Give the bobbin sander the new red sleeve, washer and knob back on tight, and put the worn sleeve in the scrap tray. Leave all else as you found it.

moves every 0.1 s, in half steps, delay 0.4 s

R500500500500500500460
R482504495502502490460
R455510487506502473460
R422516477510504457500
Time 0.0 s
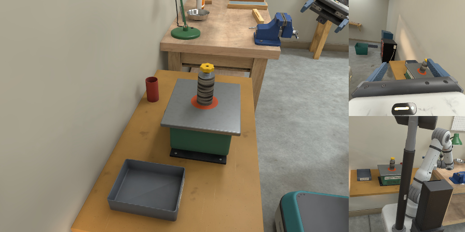C538 R612563448435507424427466559110e669490431

R402522470511508445500
R393524468512514438500
R391524469514518437500
R391524469517522438460
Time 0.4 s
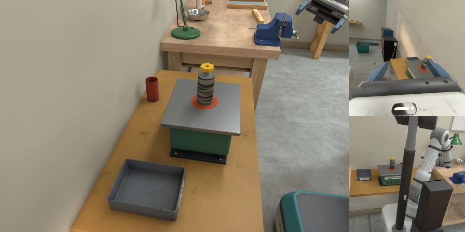C538 R606564446436517425424473559110e668489429

R391524471518524440464
R391522471518526442500
R392522472519530444500
R393522474523532447500
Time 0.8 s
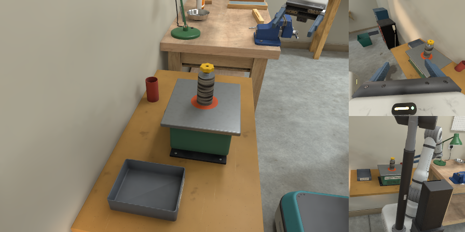C538 R582570439445553435425503566089e663486417

R393520474525534448500
R393518474526536450500
R393518474528538453500
R396518475531540456500
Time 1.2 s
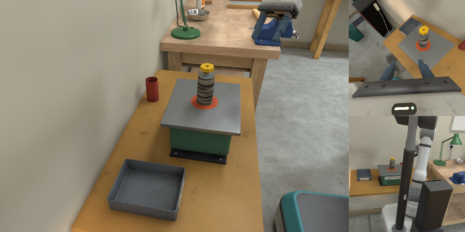C538 R561574433461579454444519580062e654487413

R396516475533540460500
R405514478531538465500
R422512481527532471500
R451506488519522483500
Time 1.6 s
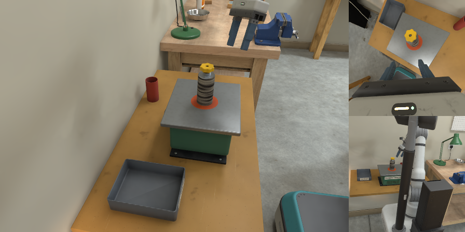C538 R539578428482596478472516595062e635495411

R478502494
hold
R503498501500500500500
hold
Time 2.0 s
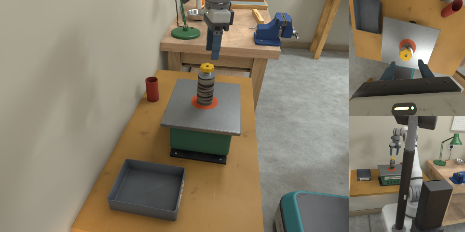C538 R523580424500600499495501600062e615508407

hold
hold
hold
R500504500500500500492
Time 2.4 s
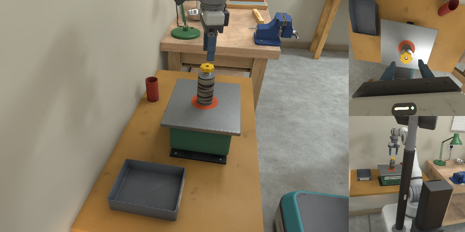C538 R523580424500600500496500600062e614508407

R499526498
R501550497
R501558497
R499548498
R500530500
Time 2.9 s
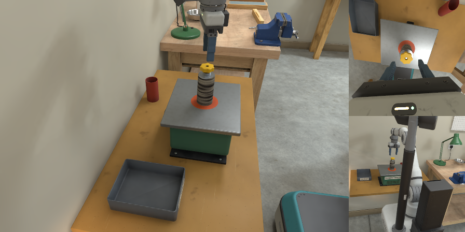C538 R523582424500600500496500600062e614509407

R500518500500500500478
R500508500
hold
hold
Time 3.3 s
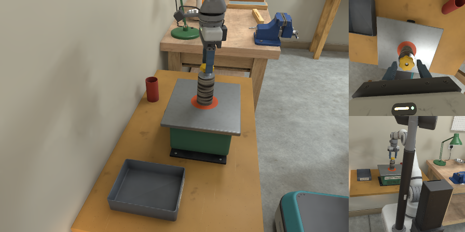C538 R523592423500600500496500600054e612510407

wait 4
R500502500500450500500
R500502500500400500500
R500502500500372500500
R500502500500370500500
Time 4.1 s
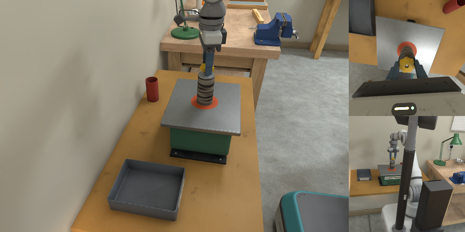C538 R523592423500600500496500600040e612510407

R500502500500368500500
R500502500500368500500
R500502500500368500500
R500502500500368500500
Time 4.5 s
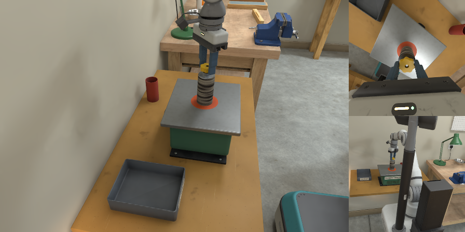C538 R523592423500600500446500584040e612510407

R500502500498368501500
R500502500498368501500
R500502500500368500500
R500502500501368502500
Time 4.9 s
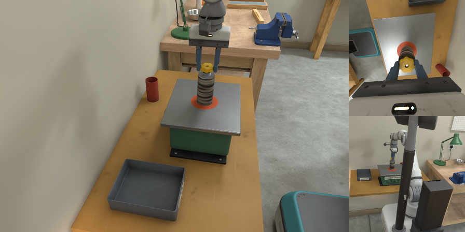C538 R523592423500600500400500510040e612510407

R500502500501370502500
R500502500500370500500
R501502502500368500500
R501502502498368501500
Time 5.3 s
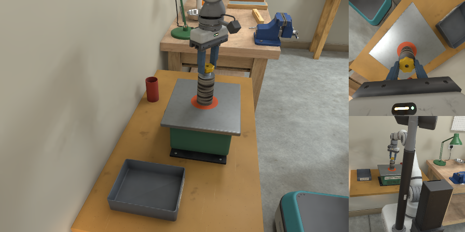C538 R523592423500600500431500428040e612510407

R501502502500368500500
R501502502500368500500
R501502502500368500500
R501502502500370500500
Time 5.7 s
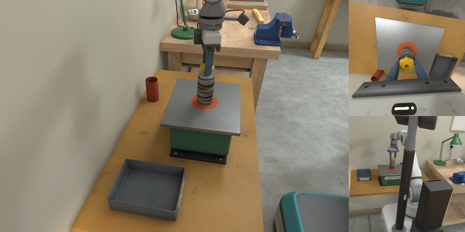C538 R523592423500600500513500401040e612510407

R501502502500370500500
R501502502500368500500
R501502502500368500500
R501502502500368500500
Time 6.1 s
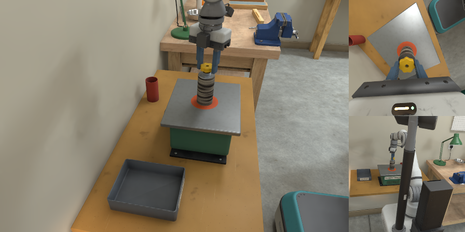C538 R523592423500600500591500459040e612510407

R501502502500368500500
R501502502500376500500
R501502502500418500500
hold
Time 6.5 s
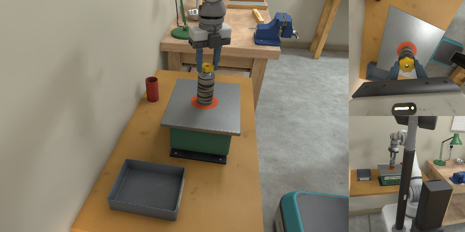C538 R523592423500600500589500545040e612510407

hold
hold
R500502500500498500510
hold
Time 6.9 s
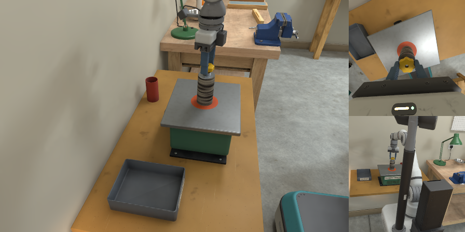C538 R523592423500600500542500591040e612510407

hold
hold
R501498502500528500500
R501500502500576500500
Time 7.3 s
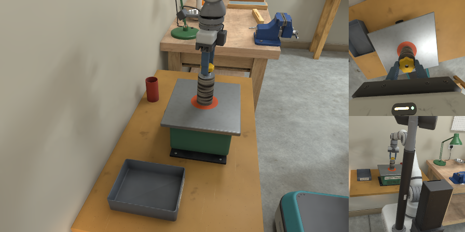C538 R523593423500600500539500592050e612510407

R500500500500614500500
R502500499500628500500
R500498500500630500500
R500498500500630500500
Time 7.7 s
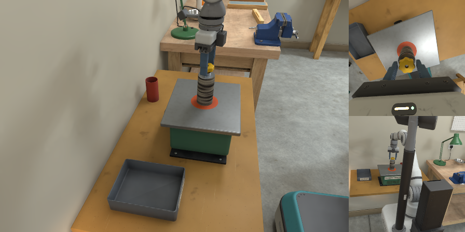C538 R523593424500600500558500582050e612510407

R500500500500630500500
R502500499500630500500
R500500500500630500500
R500498500500630500500
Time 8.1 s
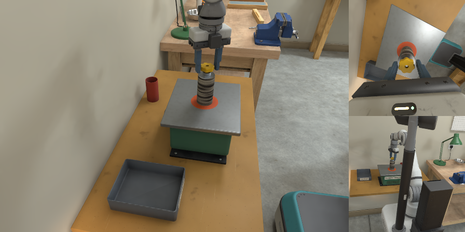C538 R523592424500600500600500506050e612510407

R500500500500630500500
R502500499500628500500
R502500499499628498500
R500498500499630498500
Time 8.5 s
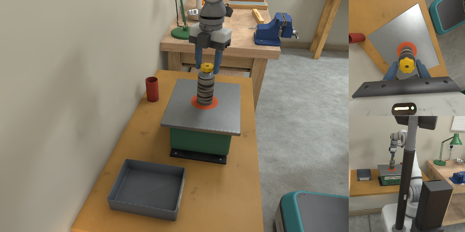C538 R523593424500600500575500434050e612510407

R498500501500630500500
R500500500500630500500
R502500499500630500500
R500498500500630500500
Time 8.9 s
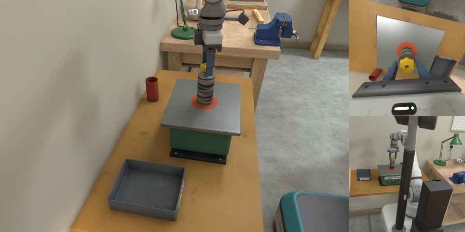C538 R523593423501600500496500400050e612510407

R500500500500630500500
R500500500500630500500
R500500500500630500500
R500500500500630500500
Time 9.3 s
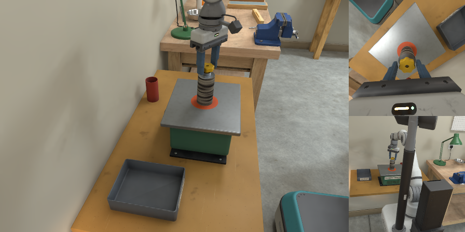C538 R523593424500600500413500451050e612510407

R502500499500604500482
R502500499500556500500
R500498500
hold
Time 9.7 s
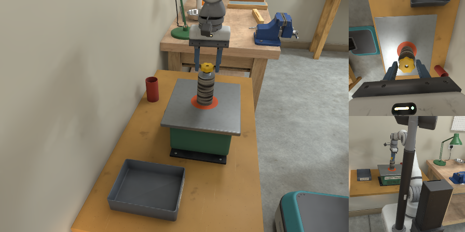C538 R523593423500600500407500538050e612510407

R500498500500472500500
R500498500500424500500
R500498500500386500500
R500498500500372500500
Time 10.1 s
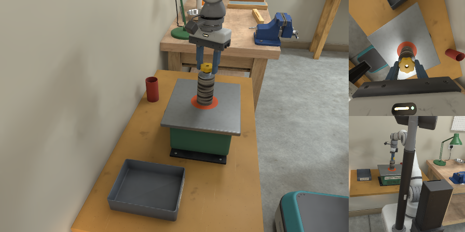C538 R523593423500600500419500559042e612510407

R500498500500372500500
R500498500500370500500
R500498500498370501500
R500498500498370501500
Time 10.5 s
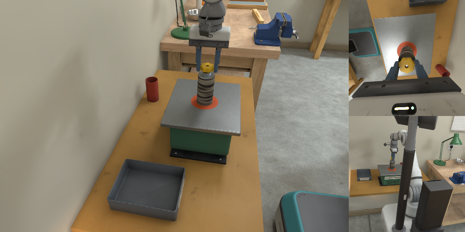C538 R523593423500600500400500498042e612510407

R502498499498370501500
R502498499499370503500
R502498499498370501500
R503498501498370501500
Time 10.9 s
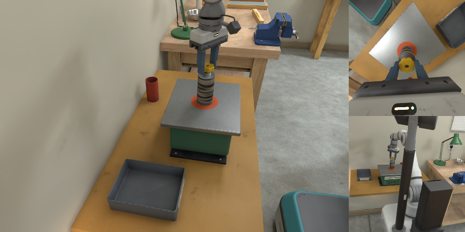C538 R523593423501600500439501421042e612511407

R503498501498370501500
R503498501498370501500
R501498502498370501500
R501498502500370500500
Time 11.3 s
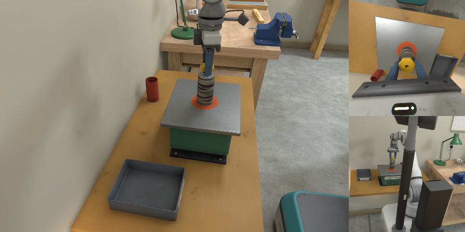C538 R523593423500600500513500401042e612510407

R501498502500370500500
R501498502500370500500
R501498502500370500500
R501498502500370500500
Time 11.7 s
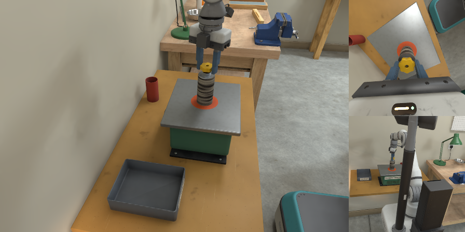C538 R523593423500600500591500459042e612510407

R501498502500370500500
R501498502500370500500
R501498502500396500500
R501498502500444500500
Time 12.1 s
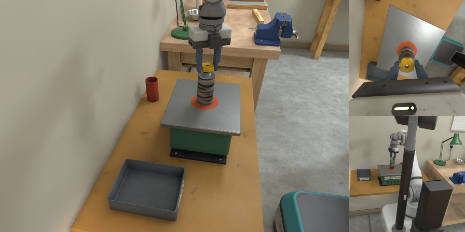C538 R523592423500600500589500545042e612510407

hold
R501498502500498500500
hold
hold
